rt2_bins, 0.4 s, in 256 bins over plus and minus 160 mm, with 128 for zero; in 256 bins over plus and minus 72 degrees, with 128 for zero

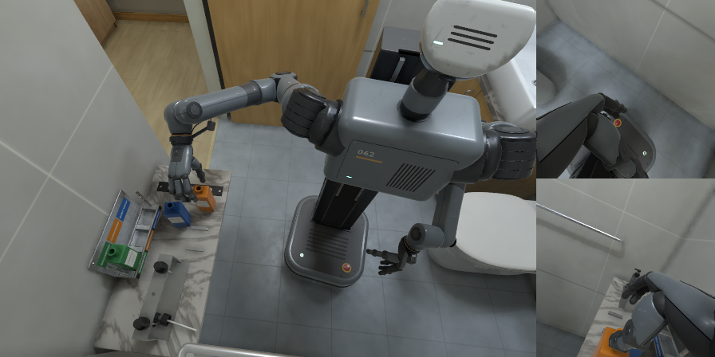R 219 -496 978, 24 29 -93, 97 3 26, 63, tips 16 7 124, 27 86 125, 6 87 125, -16 86 121. L 195 139 663, 11 -76 -64, -26 -64 72, 96, tips 17 13 122, 29 -106 123, 6 -107 125, -18 -107 121. Base. Camera 510 -174 1700, -46 -15 -87, -28 96 -2

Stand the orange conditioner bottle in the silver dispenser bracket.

0 119 127 122 127 128 136 86 128 128 128 128 128 128 128 128 128 128 128 128 128 128 128 128 128 128 0 128 128 128 128 128 128 128 128 128 128 128 128 128 128 128
